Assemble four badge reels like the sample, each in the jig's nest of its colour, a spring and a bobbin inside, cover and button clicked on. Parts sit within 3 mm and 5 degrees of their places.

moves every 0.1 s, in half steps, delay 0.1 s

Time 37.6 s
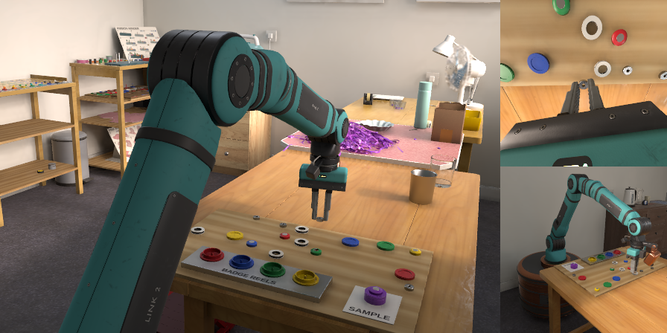C518 R544619529500600500402500521017

R388490420
R386494418
R384498417
R384498417
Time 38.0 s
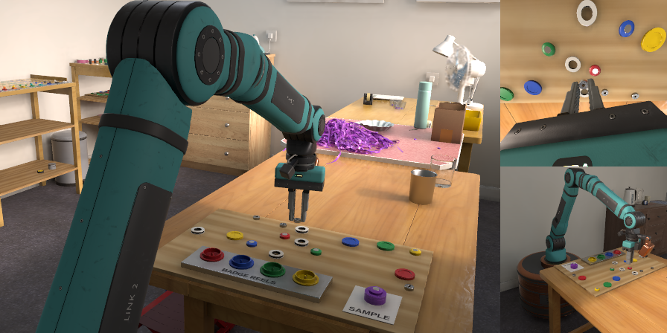C518 R524617515500600500402500521017

R384498417
R384498419
R384496419
R384498417
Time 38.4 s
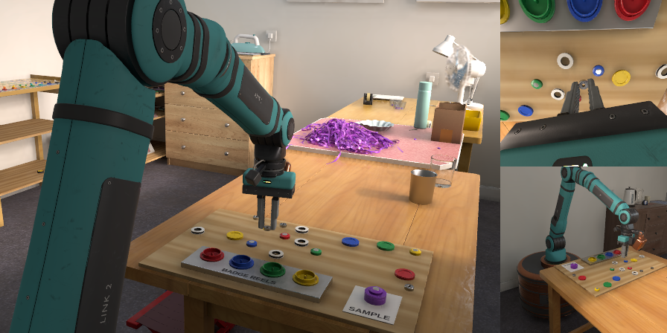C518 R508617504500600500402500521017

R384496419
R396498426
R410498436
R432498451
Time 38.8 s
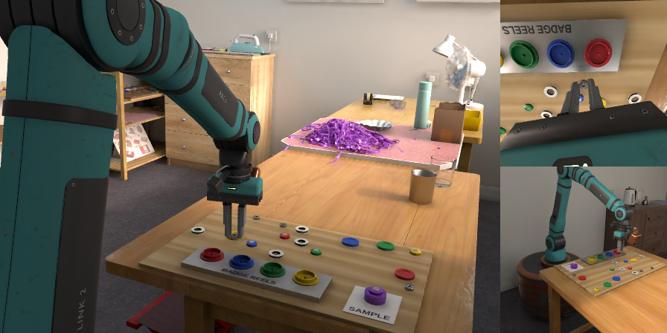C518 R491617492500600500402500521017

R454498465
R473498479
hold
R495498495
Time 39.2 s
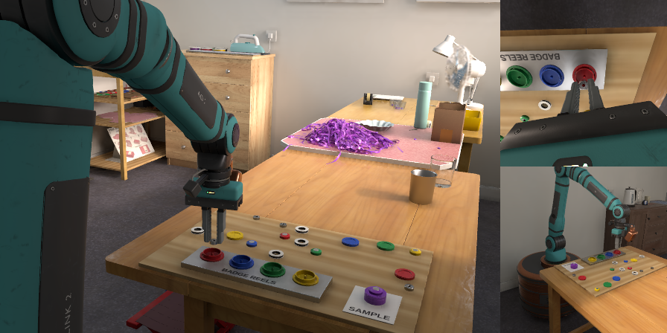C518 R483617487500600500402500521017

hold
hold
R500510498
R500520500
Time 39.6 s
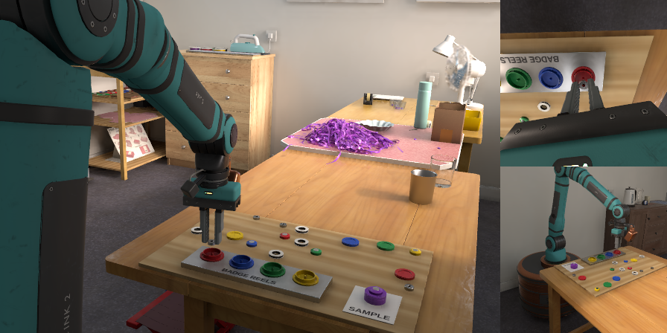C518 R483618486500600500402500521017

R500528500
R500526500
R500518498
R500512498
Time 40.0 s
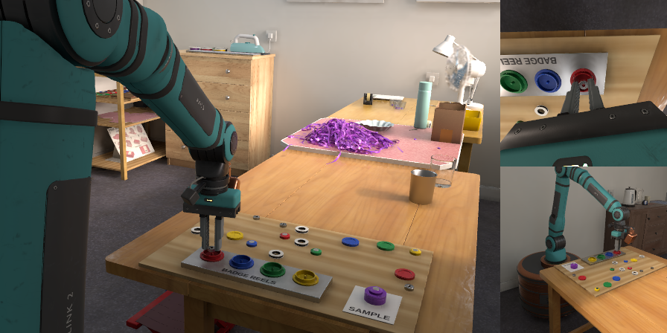C518 R483622486500600500402500521017

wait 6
R500500498
hold
hold
R500498498500500500510
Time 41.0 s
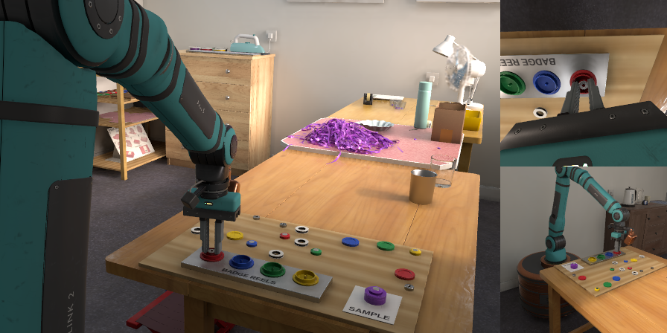C518 R483623486500600500402500521017

hold
hold
hold
R500492498
R500480498
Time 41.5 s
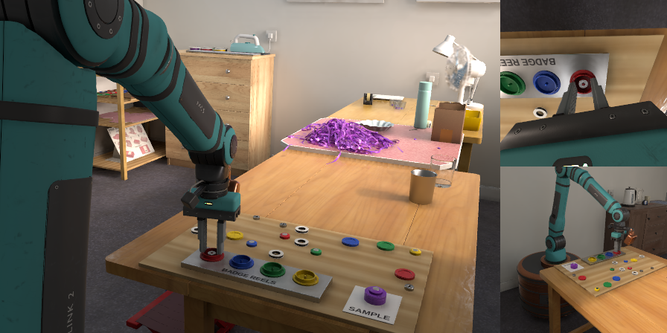C518 R483623486500600500402500521027

R504470509
R512468526
R522474555
R532484581
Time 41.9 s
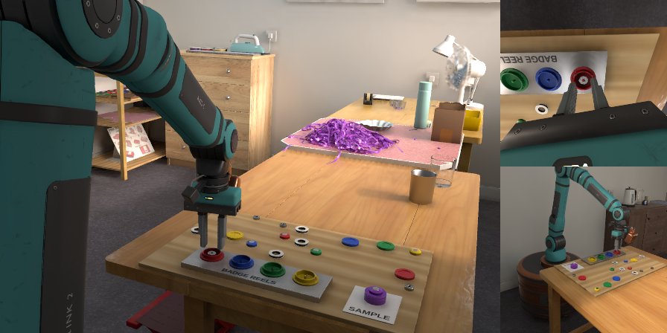C518 R484619489500600500402500521027

R541490604
R546496617
R547498621
R547498623
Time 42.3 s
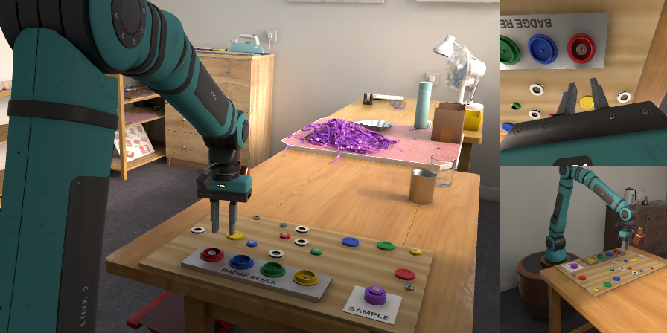C518 R490618505500600500402500521027

R547498623
R550498624
R549500622
R549504622
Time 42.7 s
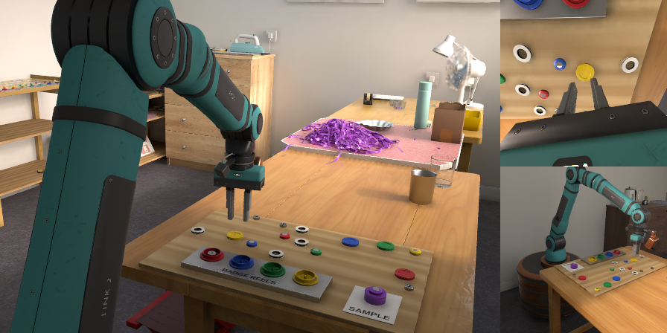C518 R499618527500600499402500521027

R545514613
R537528596
R528534572
R519532549
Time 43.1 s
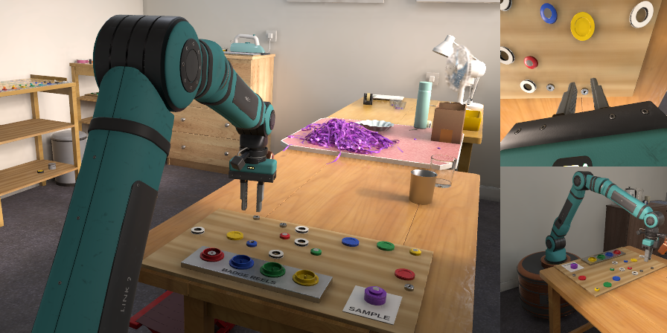C518 R505621542500600499402500521027

R510524528
hold
hold
hold
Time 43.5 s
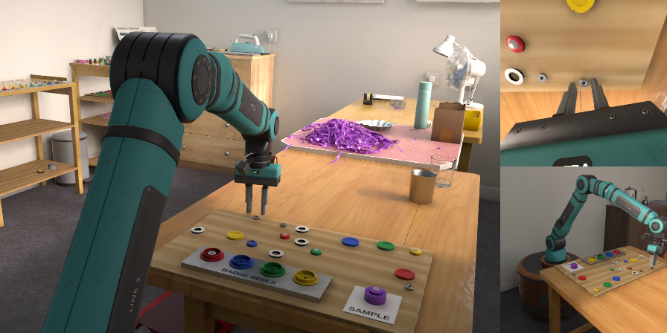C518 R507625547500600500402500521027

hold
R500506500
R500512500
R500516500
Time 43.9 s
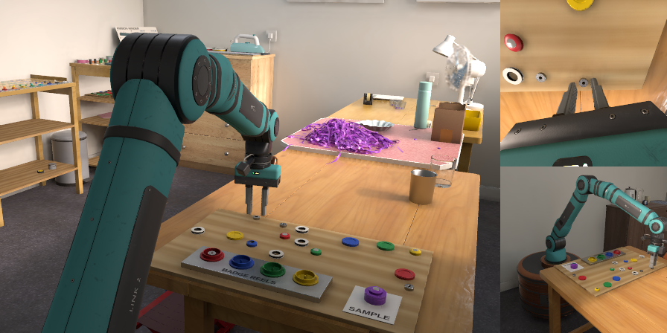C518 R507626547500600500402500521027

R500512500
hold
hold
R500498498500500500486
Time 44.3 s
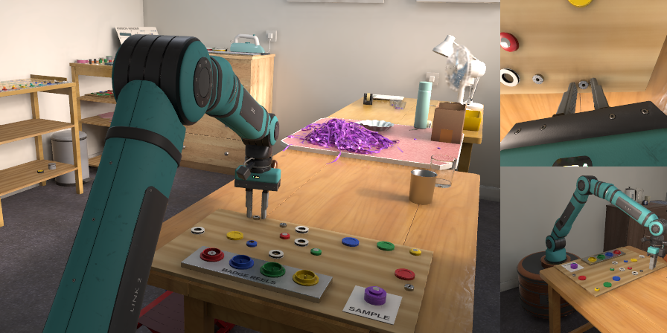C518 R507628547500600500402500521027

R500498498
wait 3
R500498498500500500494
hold
hold
R500484498
R500468498
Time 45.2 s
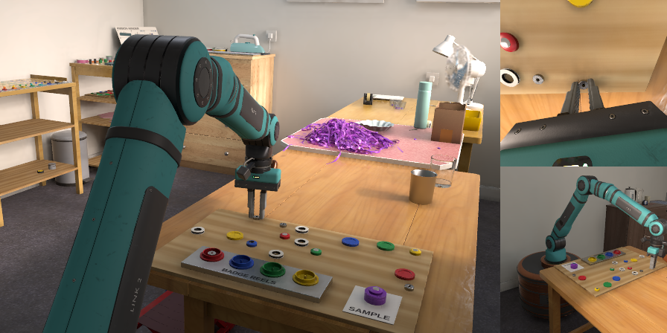C518 R507628547500600500402500521017

R498448490
R497436478
R492444442
R487462404
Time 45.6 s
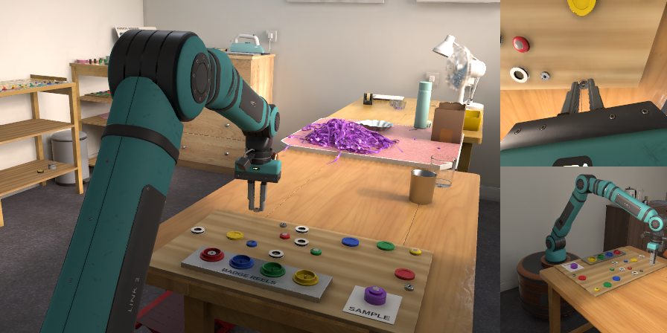C518 R507620544500600500402500521017

R485478376
R484490362
R484496358
R483498356
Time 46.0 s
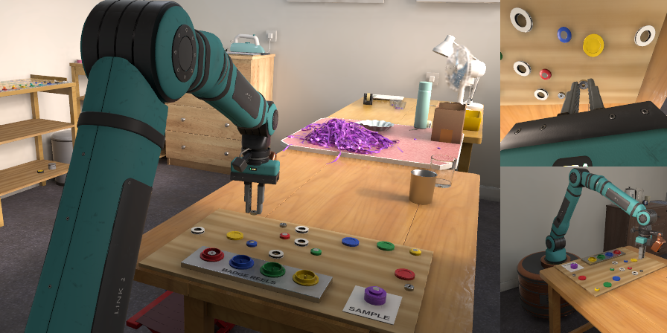C518 R504617524500600500402500521017

R483498356
R483498356
R481498357
R482498359
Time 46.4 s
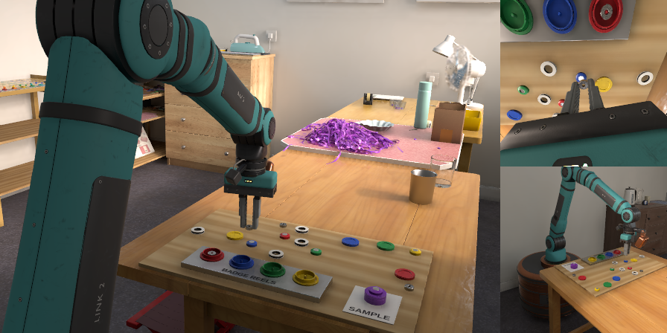C518 R502617502500600500402500521017

R485498372
R486498388
R490498416
R493498440
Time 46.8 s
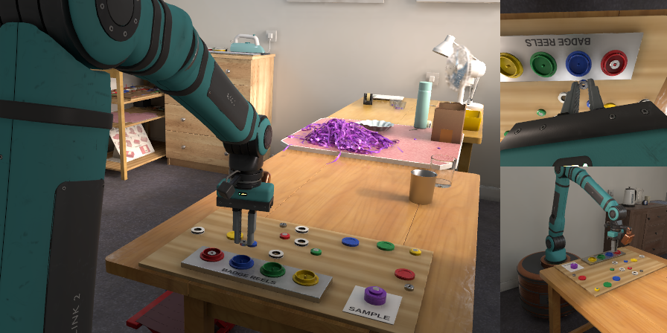C518 R500617483500600500402500521017

R495498466
R496498482
hold
R499496496
